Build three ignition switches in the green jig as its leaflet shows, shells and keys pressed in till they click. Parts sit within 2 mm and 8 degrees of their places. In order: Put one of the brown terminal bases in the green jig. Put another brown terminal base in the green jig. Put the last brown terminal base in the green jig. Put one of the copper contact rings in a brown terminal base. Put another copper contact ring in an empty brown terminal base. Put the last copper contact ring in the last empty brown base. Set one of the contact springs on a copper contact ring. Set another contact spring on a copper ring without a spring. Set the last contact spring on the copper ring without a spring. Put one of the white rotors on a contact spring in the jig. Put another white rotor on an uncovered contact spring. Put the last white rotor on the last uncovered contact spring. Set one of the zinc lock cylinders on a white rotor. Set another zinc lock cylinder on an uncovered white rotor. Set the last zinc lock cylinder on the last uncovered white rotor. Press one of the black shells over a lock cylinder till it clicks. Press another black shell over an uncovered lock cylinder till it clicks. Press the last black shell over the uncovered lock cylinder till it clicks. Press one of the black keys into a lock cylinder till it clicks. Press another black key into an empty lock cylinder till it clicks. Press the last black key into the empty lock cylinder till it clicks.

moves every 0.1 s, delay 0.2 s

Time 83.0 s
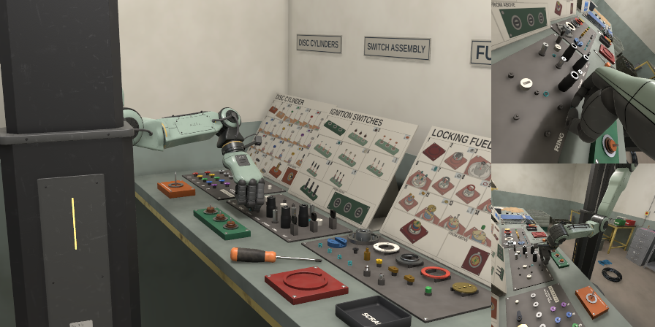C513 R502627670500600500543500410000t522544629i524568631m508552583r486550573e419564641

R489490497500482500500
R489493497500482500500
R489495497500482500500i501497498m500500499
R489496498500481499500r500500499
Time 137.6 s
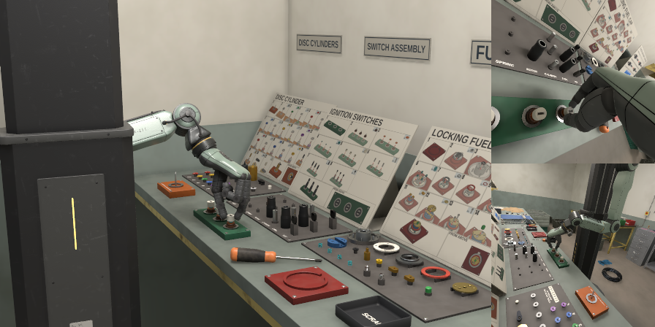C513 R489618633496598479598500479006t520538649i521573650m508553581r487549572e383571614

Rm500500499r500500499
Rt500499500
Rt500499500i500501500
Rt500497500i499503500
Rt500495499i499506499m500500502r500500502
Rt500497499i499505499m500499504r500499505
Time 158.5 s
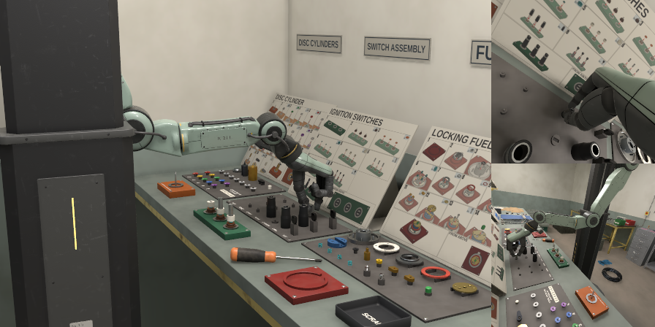C513 R544622662506600502591494541001t519541649i521570651m508552590r487548579e431563626

R500494500i501491497m500500496
R499488500m500500496r500500497
R497480500m500500496r500500497
R494473500m500500496r500500497
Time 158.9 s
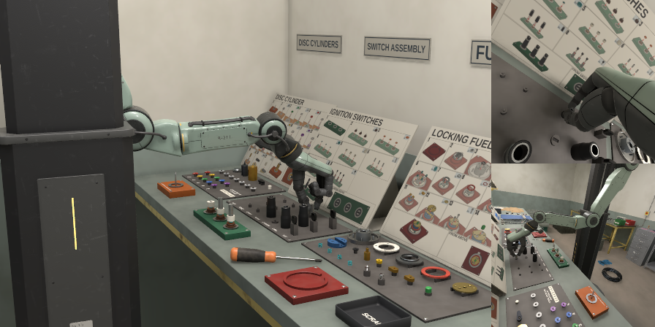C513 R544622662506600502591494541000t519542648i522569650m508552586r487548576e431563626

R483469501m500500496r500501497
R471468502m500500496r500501497
R461474502
R455481502m500501497r500501497
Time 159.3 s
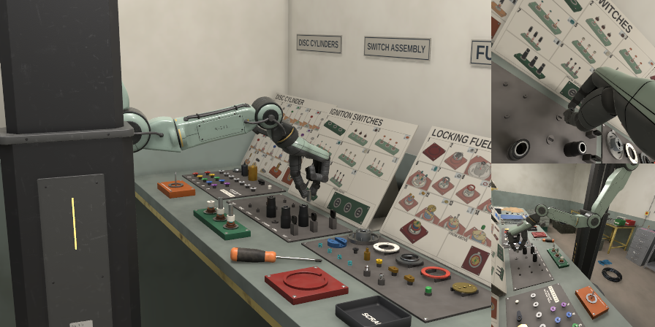C513 R541612662506600502591493541000t519542648i522569650m508552581r487548573e427564625

R452489502
R452494503
R451498503m500501499r500502499
R450500503
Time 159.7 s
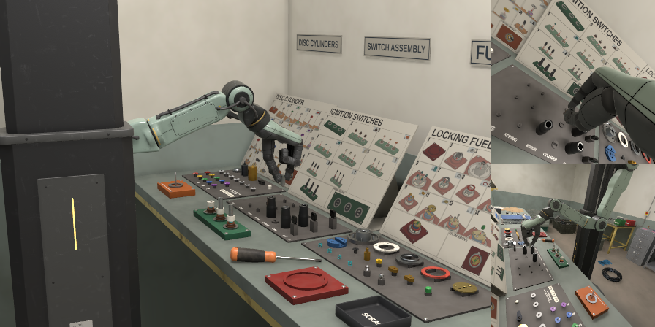C513 R524601663507600503591493540000t519542648i522569650m508553577r487550569e412569623

R450501503
R450501502
R450502502
R452503503
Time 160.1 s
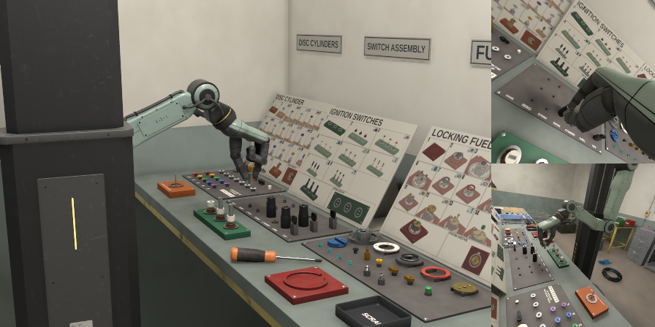C513 R499600664507600502591493541001t519542648i522569650m508554576r487552568e393571618

R460504502
R471505501
R484504501
hold
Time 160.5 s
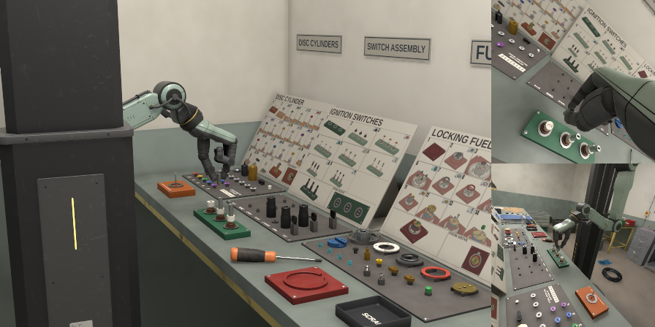C513 R479601665506600502591493540001t519542648i522569650m508554576r487552568e376570610

hold
hold
R500514500499500501500
R500526500499499501500
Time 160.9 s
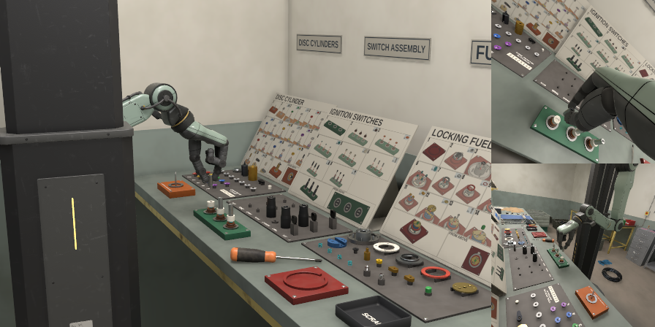C513 R475602665506600503591494541001t519542648i522569650m508554576r487552568e373569608

R500521500
R501512500
R500507500
R500505500
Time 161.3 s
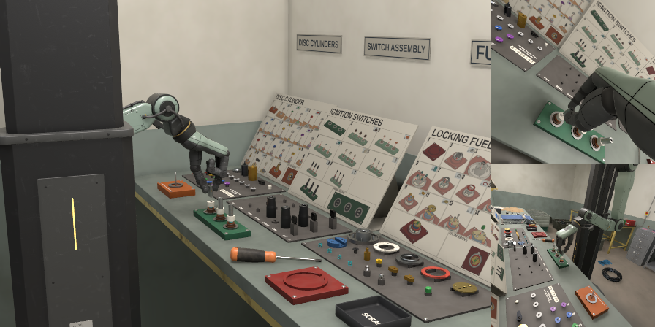C513 R475610665505600502591495542001t519542648i522569650m508554576r487552568e372569607

R500504500
R500504500
hold
hold
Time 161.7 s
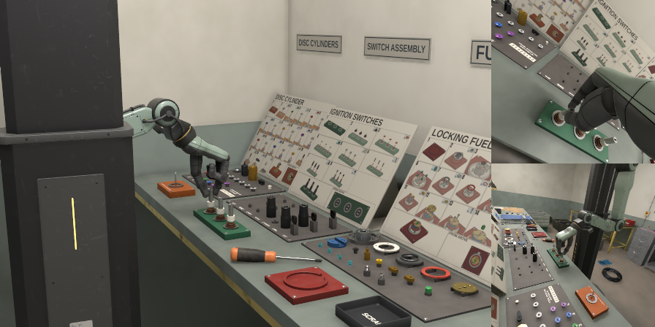C513 R475612665505600502591495542001t519542648i522569650m508554576r487552568e372569607

hold
Rt501505499i501496499
Rt499500500i500499500
Rt500499500i500501500
hold
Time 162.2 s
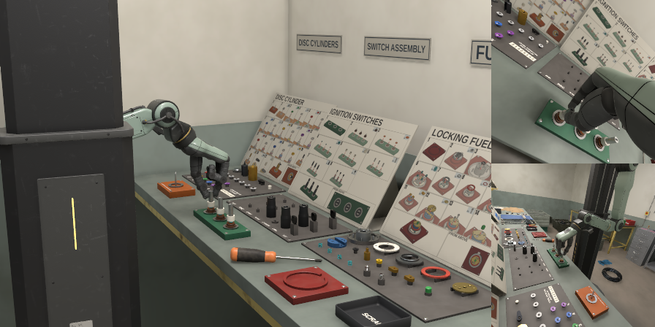C513 R475613665505600502591495541001t519542648i522569650m508554576r487552568e372569607

Rt500499500i500501500
Ri500501500
Rt500496500i499504500
hold
Rt500498500m500500502r500499502
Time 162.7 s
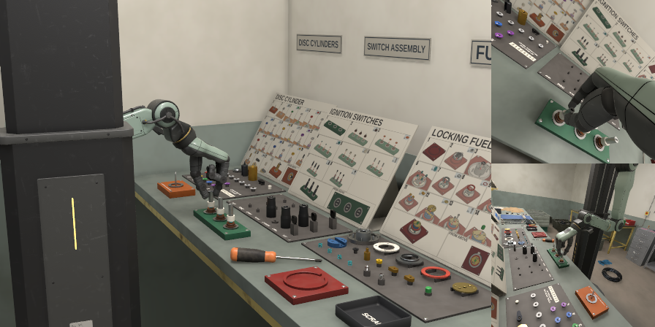C513 R475613665505600502591495541004t519540649i522571650m508554576r487552568e372569607

Ri500502500m500498505r500497507
R500497500t501500500m500497507r500497508
R500490500i500501500m500499508r500498508
R500485500r500499505
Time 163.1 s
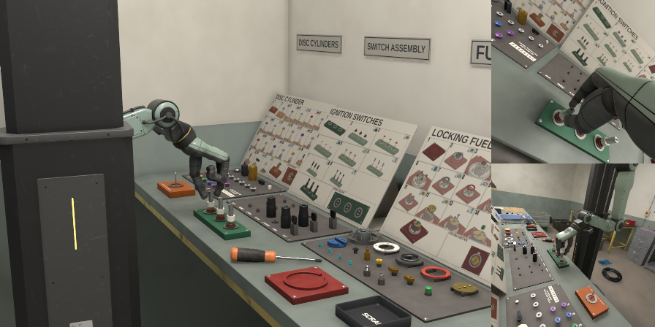C513 R475613665505600502591495541008t519537649i521575650m508553578r487551570e372569607

R500484500m500500504r500500504
R500488500m500500503
Rm500500503
hold
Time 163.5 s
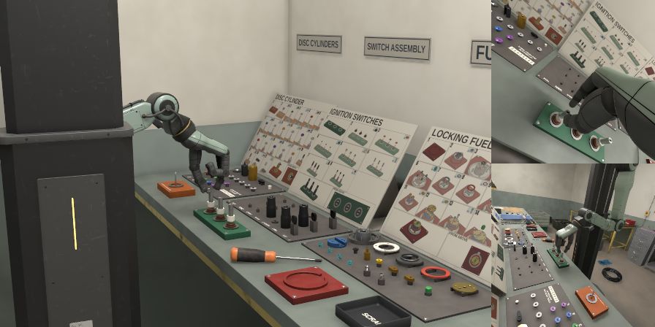C513 R475608665505600502591495541008t520537649i521576650m508552585r487548578e372569607

R500499500m499501502
R500499500
Rt500498501i500503501m500500502
Rt499488502i500514502m500501513
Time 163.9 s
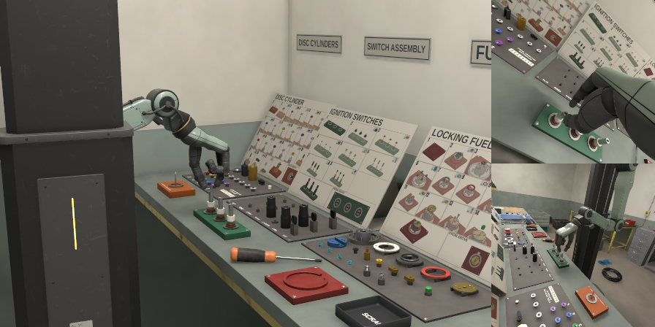C513 R475606665505600502591495541008t520537649i521576650m508552589r487549580e373569608

Rt500472503i502528503m499511537
Rt500463500i506537500m498545554
Rt501464497i508532497m501568545
Rt500476496i508522496m502553522
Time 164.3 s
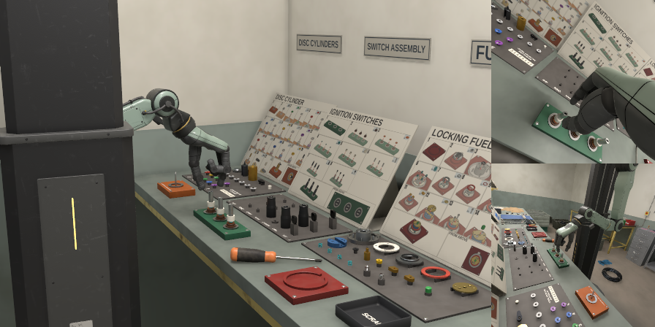C513 R475606665505600502591495541019t519530650i521584652m508552598r487549580e373569608

Rm502529502
Rm501513499
hold
hold
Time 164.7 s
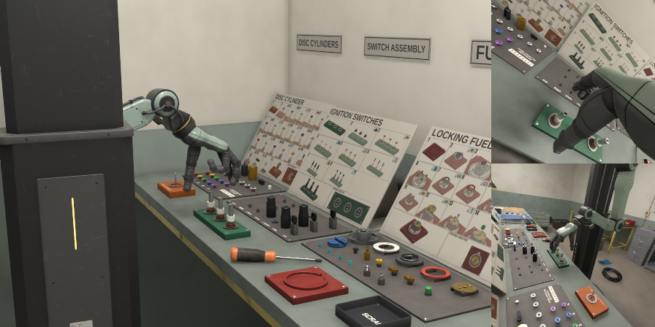C513 R475606665505600502591495542114t519488648i530625649m508617650r487549580e373569608

R510500497500498500500t500503501i500494501m500492500
R521500493500495500500t500506501i500491501m500488500
R525500492500494501500t500509501i500489500m500488500
R525500492499493501500t500510500i500490499m500490500
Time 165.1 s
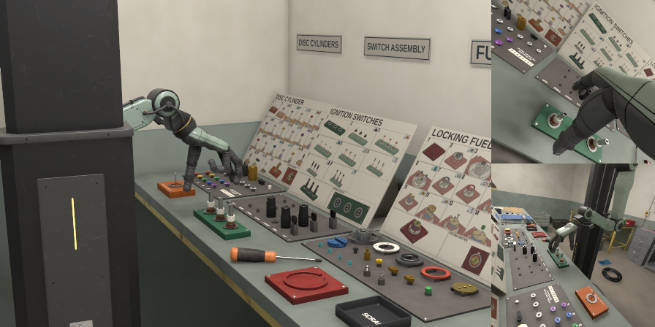C513 R477606664505600502590495543115t519488648i531624650m509624650r487549580e374569609

R525500491499493500500t500510500i500490500m500490500
R525500491500494500500t500511500i500490500m500489500
R525499491500494501500t500511500i500490500m500489500
R525499491500493501500t500511500i500489500m500489500
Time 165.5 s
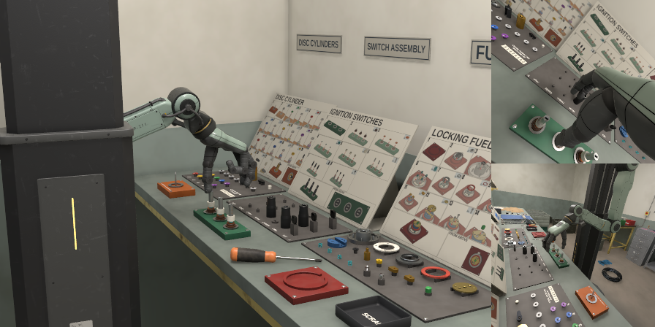C513 R488606661504600501585496552090t519500649i531609650m508608650r487549580e383571615

R526500491500493500500t500510500i500489500m500489500
R525500491499494500500t500510500i500489500m500489500
R525500492499494500500t500510500i500489500m500489500
R525500492500494500500t500510500i500494500m500495500
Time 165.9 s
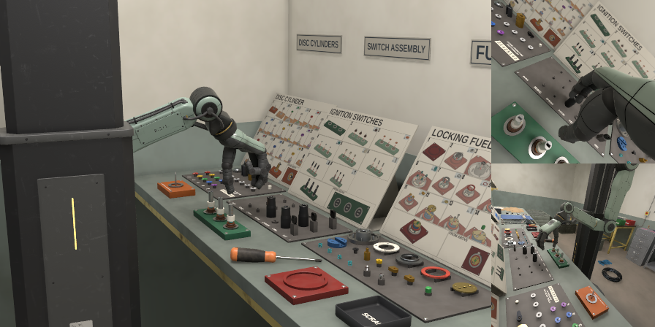C513 R499606657502600502579497561063t519513649i531596650m508594650r487549580e395571618

R525500491500494500500t500510500i500495500m500496500
R525500491499494500500t500500499i500499500
R525500491499493500500t501503499i500496499m500495499r500500498
R525499492500493500500t500501500i500498500m500499500r500499500
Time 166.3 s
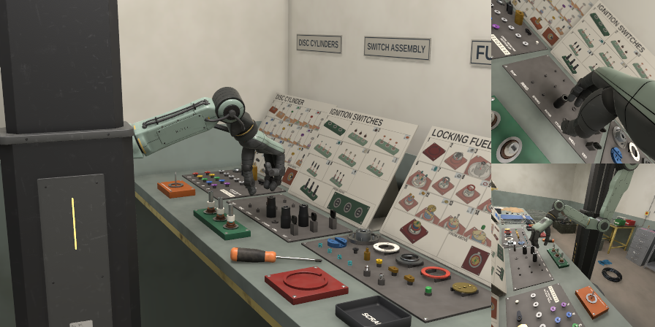C513 R511606653502600502573498568041t519525649i531586650m508585650r487549580e408570619

R525500492500494501500t500501500i500499500
R525501491499494501500t500504500i500499500m500499500r500500499
R525501491499494500500t500502500m500501500r500500501
R525502492500494500500m500499500r500501500
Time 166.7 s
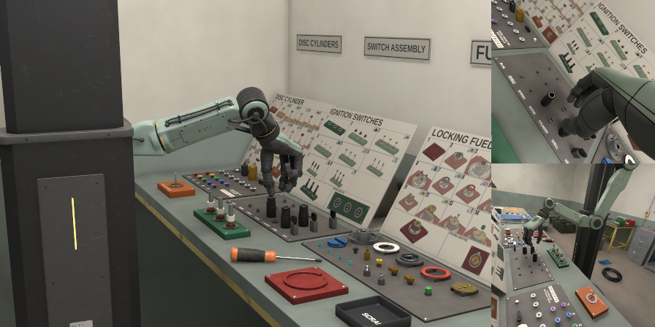C513 R522606649500600501566499575036t520527648i531583650m508582650r487548579e421566619

R523505492500494500500t500505500i500498500m500498500r500500499
R520506493500495500500t499500500i500501500m499500500r500500501
R512504496500497499500t500499500m500501500r500500501
R504501498t500498500
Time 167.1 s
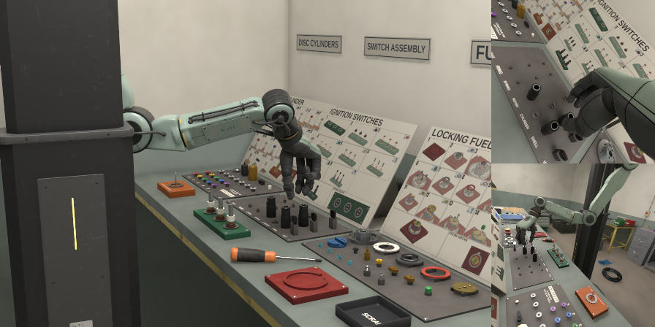C513 R533608646499600500558500581032t520530648i531582649m508581650r487549579e434561617

hold
hold
R499510500
R500520500
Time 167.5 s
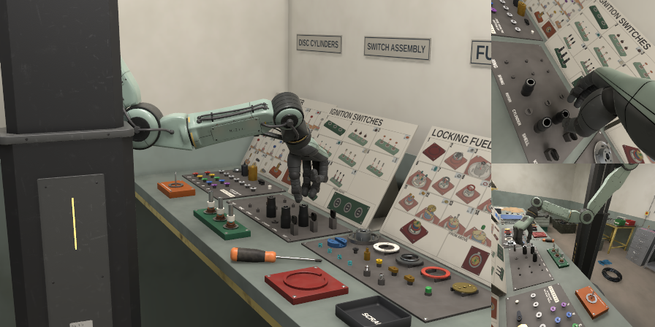C513 R536609644500600500556500583034t519530648i531583649m508582650r487548580e438560617

R500520501
R500514500499500500500
R499508500
R499504500
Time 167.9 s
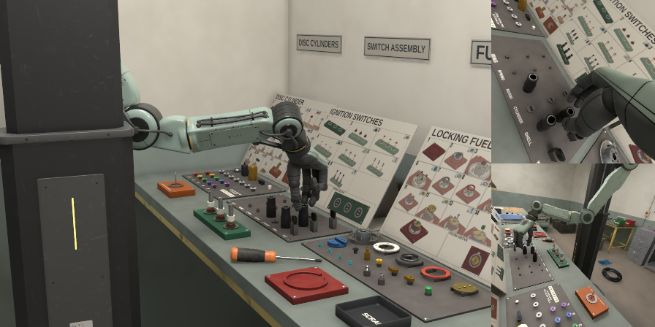C513 R536615645500600500556500583034t519530648i531583649m508582650r487548580e437560617

hold
R500501500
hold
hold
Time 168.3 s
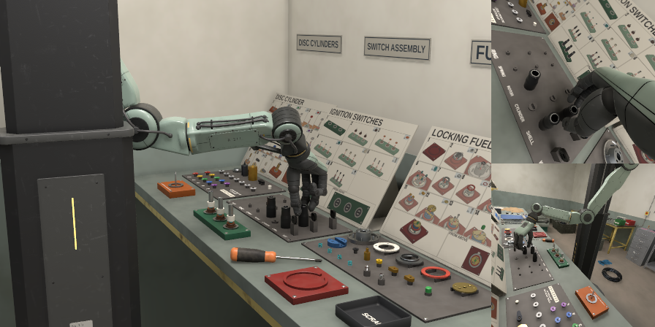C513 R536618645500600500556500583034t519530648i531583649m508582650r487548580e437560617

Rt500501500m500499500
Rt500504500i500497500m500496500
hold
Rt500504500i500497500m500496500
Rt500503500i500497500m500495500
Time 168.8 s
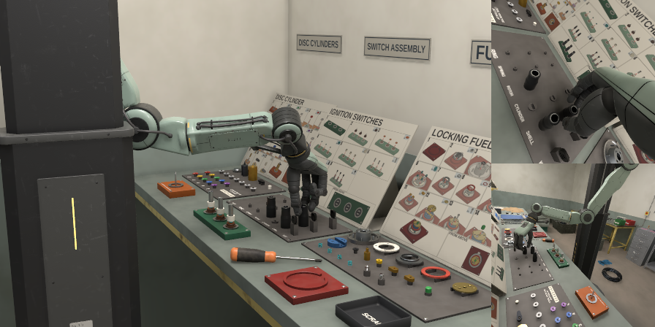C513 R536618645500600500556500583030t520532648i531582649m508580650r487548580e437560617

Rt500503500i500497500
Rt500503500i500497500m500495500
Rt500503500i500497500m500495500
Rt500503500i500497500m500498500
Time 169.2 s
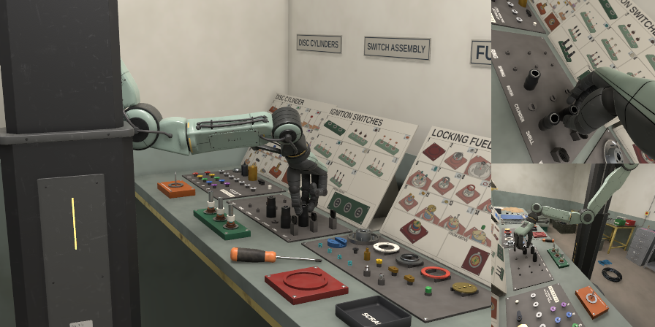C513 R536618645500600500556500583022t520536648i531578649m508575650r487548580e437560617

Rt500498500i500497500m500501500
Ri500497501
Ri500497501
Ri500496500
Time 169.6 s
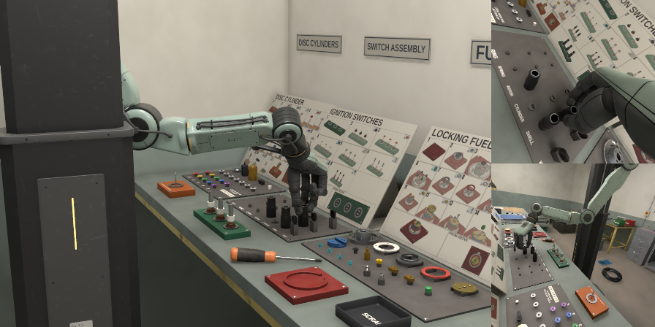C513 R536618645500600500556500583019t520536649i531574650m508574650r487548580e437560617

Ri500493500
Ri500494500
Ri500494500
Rt501509498i499497498m500496498r500500499
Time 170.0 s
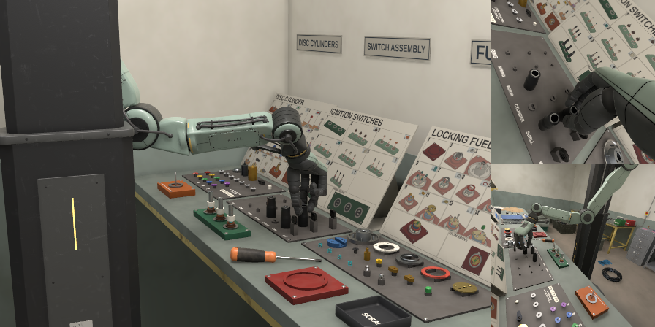C513 R536618645500600500556500583019t520534649i531569651m508574650r487548580e437560617

Rt501515496i498495497m499493497r500500496
hold
R500496500t502513497i499493498r500500496
R500491500t502515496i499491497m500493498r500500497
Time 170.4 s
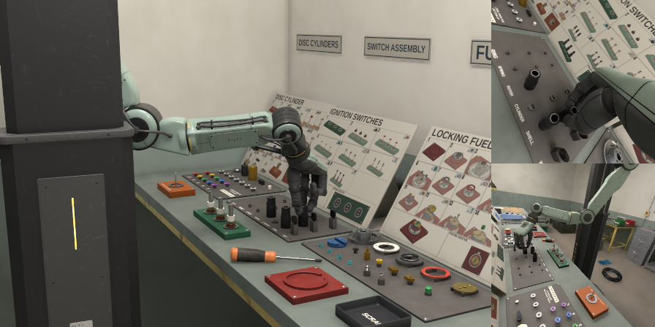C513 R536618645500600500556500583014t519537648i531568650m508572649r487549578e437560617

R499484500t502518495i498490496m500492497r500500497
R497477499500501500500r500500497
R491470498500503500500i498490497m500491497r500501497
R483465496500506500500t503519494i498489496m500490496r500501497
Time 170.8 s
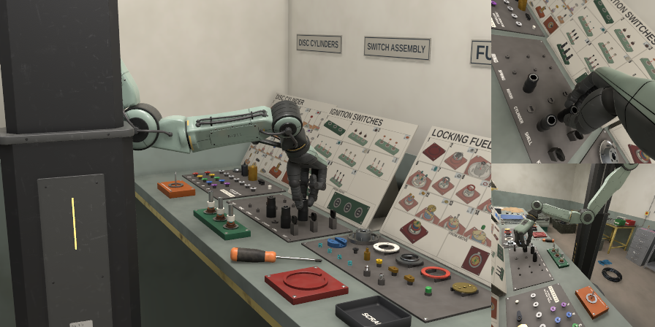C513 R536614645500600500556500583013t519538648i531567650m508572649r487549574e437560617

R473470494500509501500t504522493i498488495m499489495r500501497
R465478492500511501500t504525492i497487495m499488495r500501497
R461487491500513501500t504526491i497487495m499487494
R458493491500514501500r500501498
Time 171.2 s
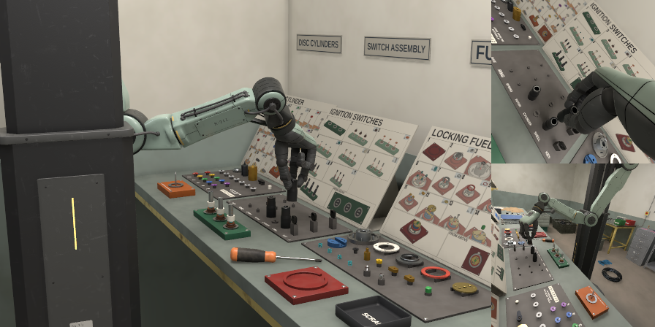C513 R526599642500600500565500576012t519538648i531566650m508571649r487550570e429564617

R457498490500515501500r500502499
R457500490500515501500
R457501490499514501500
R459502491499514501500
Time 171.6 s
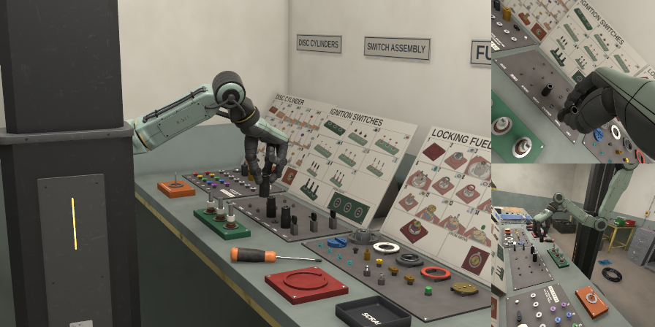C513 R508596638500600500580500560011t519538648i531567650m508571649r487552567e409569617

R464505492500512500500
R472506494500509500500
R485504497499505501500
hold
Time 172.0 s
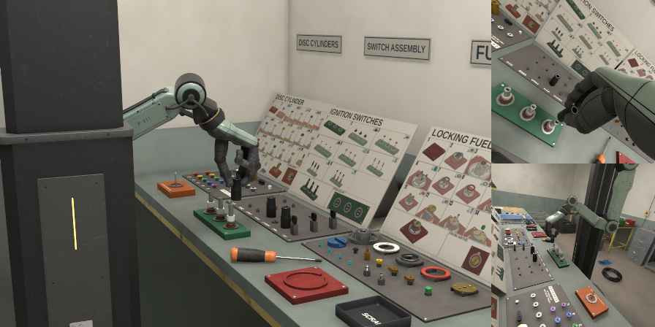C513 R491597634501600500590499543011t519538648i532567650m508571649r487552567e388571617

Rt505523492i497488495m499488494
Rt504517495i497491496m500491496
R499501500
R498508500500500498500i497490496
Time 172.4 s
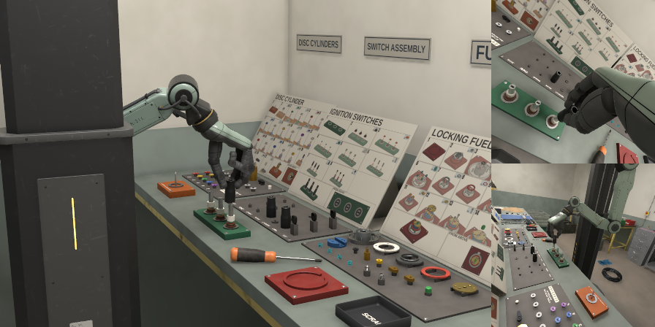C513 R489598634500600499591501541012t519538648i532567650m508571649r487552567e383571617

R499515501499500496500
R500518501t503520494m499491496
R500518500
R500515500t503518494
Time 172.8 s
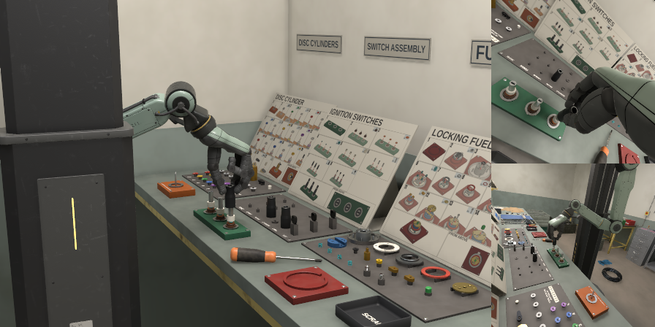C513 R489602634503600498591498541013t520538648i531567650m508571649r487552567e380570617

R500512500
R499511500
R499511500
R500510500
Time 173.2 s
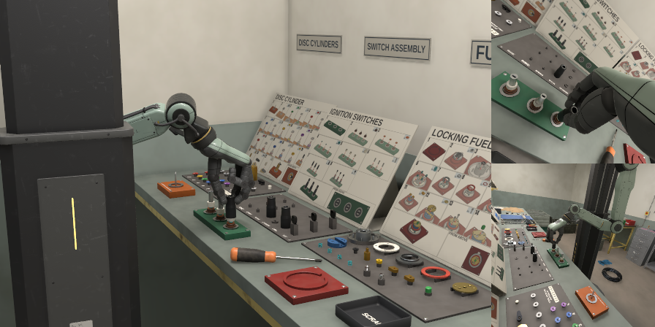C513 R489609634503600498591498541012t520538648i531567650m508571649r487552567e378570617

R500509500500500499500
R500509500
R500509500
R500510500t502520494
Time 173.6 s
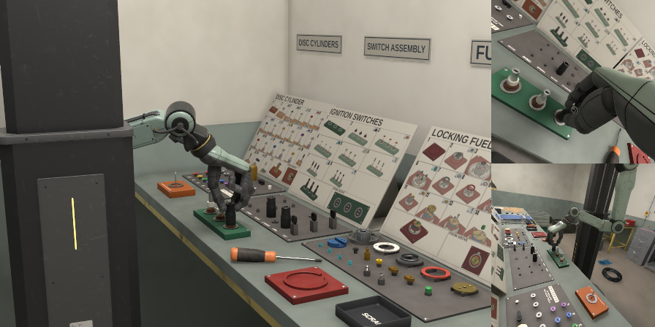C513 R489613634504600498591497541012t520538648i531567650m508571649r487552567e376570617

R499512500t503522493i498488496m500490496
Rt503525492i498487495m500489495
Rt502527491i497487495
R499506500
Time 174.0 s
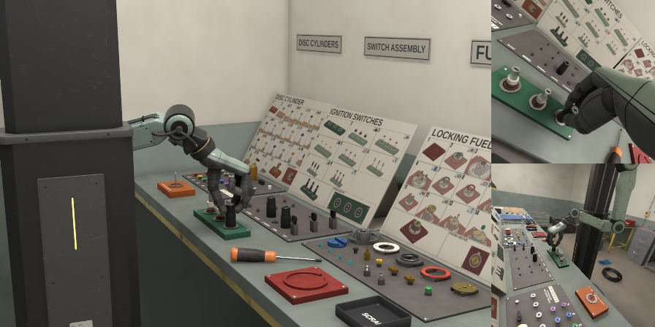C513 R489614634505600499591496541012t520537648i531567650m508570648r487552567e376570617

R499501500
R500498500
R500497499
R500497499t503523492i498488496m499489496
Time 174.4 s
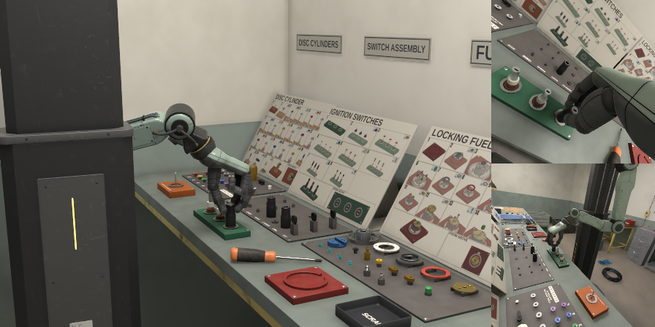C513 R489614634504600498591497541012t520538648i530567650m508571649r487552567e376570617

Rt503518495i498491497m499491497
hold
R500499500
hold
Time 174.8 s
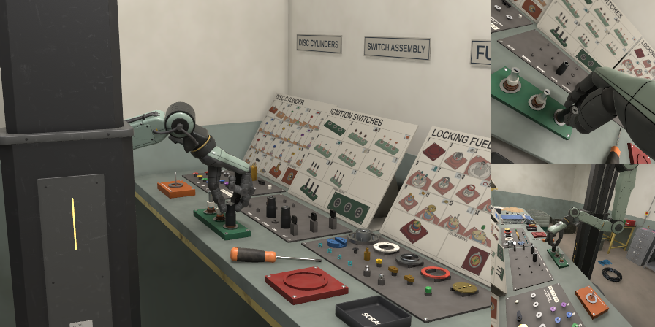C513 R489613634504600498591497541012t519538648i531567650m508571650r487552567e376570617

hold
hold
R500502500
R500504500
hold
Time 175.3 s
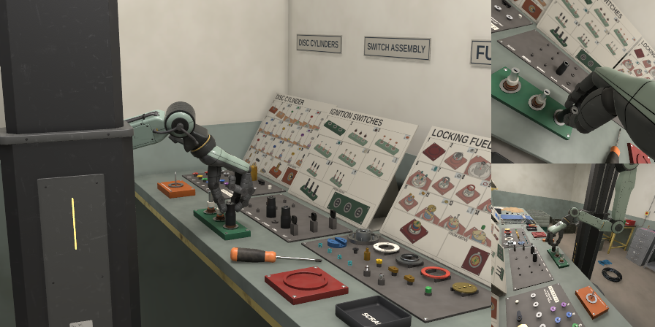C513 R489613634504600498591497541012t519538649i530567650m508571650r487552567e376570617

Rt503520494i498490496m500491496
Rt503523492i498488495m500489495
Rt504525491i498487495m499488494
Rt504527490
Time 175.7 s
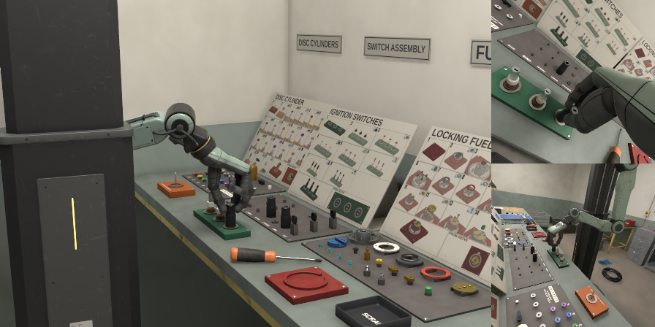C513 R489614634504600498591497541012t519538649i530567650m508571649r487552567e376570617

R500501500i497487495m499488494
Rt502520494i497490496m500491496
Rt501506499i499497499m500497499
Rt500499500i500500499m501500500
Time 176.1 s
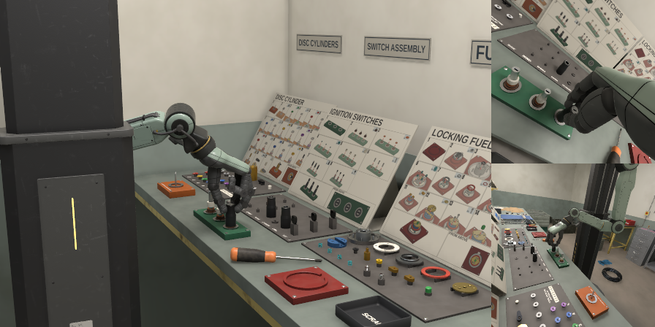C513 R489614634504600498591497541011t520538648i532567650m507571649r487552567e376570617

Ri500501500m500501500
Rt500500499m500501500
Rt500500499i500501500m500501500
Rt500498500i500503500m500503500
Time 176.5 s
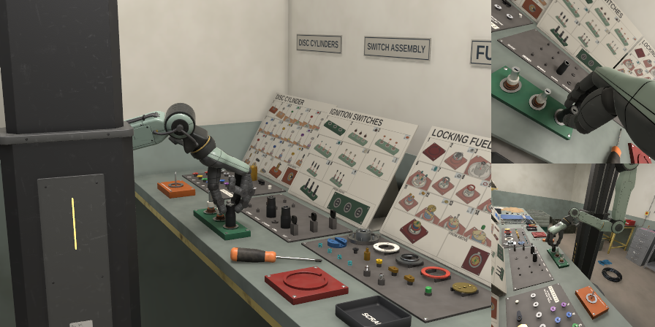C513 R489614634504600498591497541015t520536649i532568650m508572649r487552567e376570617

Rt500494500i500510500m500508500r500498503
Rt500491501i500513500m500512500r500497507
Rt500494500i499512499m500508500r500497508
Rt500498500i499506500m501503500r500498508
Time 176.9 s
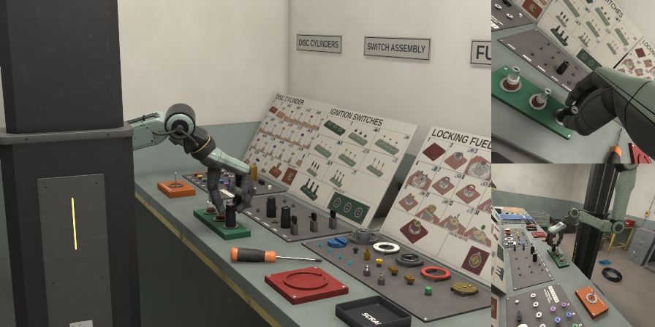C513 R489614634504600498591497541025t520532648i532574650m508578649r487551569e376570617

Rt500502500
R500499500r500500503
R500492500t500501500r500500502
R500483500
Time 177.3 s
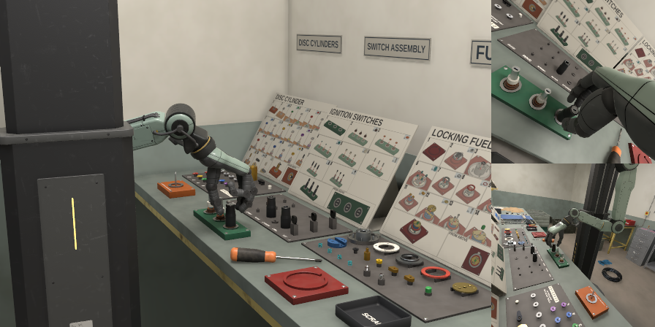C513 R489614634504600498591497541035t520529649i531583650m508583649r487548578e376570617

R501472500
R505465501
R518470504501500501500
R531481507501500502500
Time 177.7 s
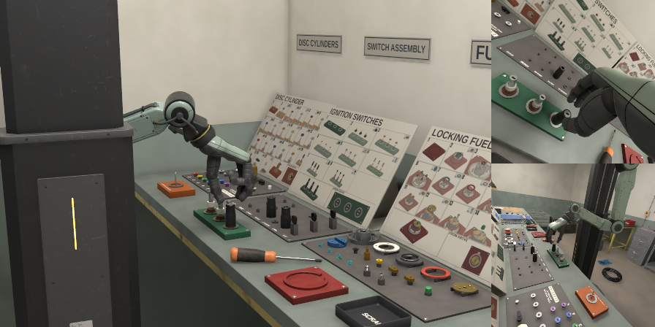C513 R489605634504600498591497541034t520529649i531583650m508583649r487548580e377570617

R539491508
R542497508500500501500
R542500509500500501500
R541502509501500501500
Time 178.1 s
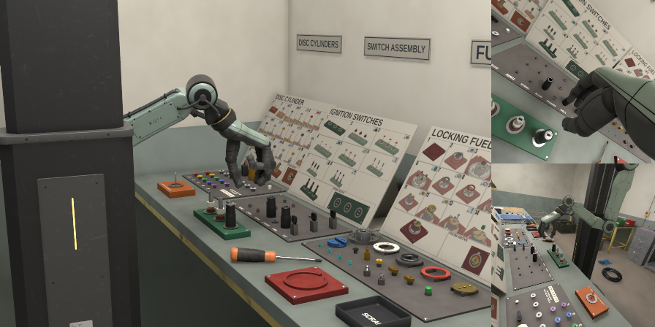C513 R501598636502600499591498541035t520529649i531583650m508583649r487548580e393571617

R538510508
R533518507501500500500
R520524504
R507525501
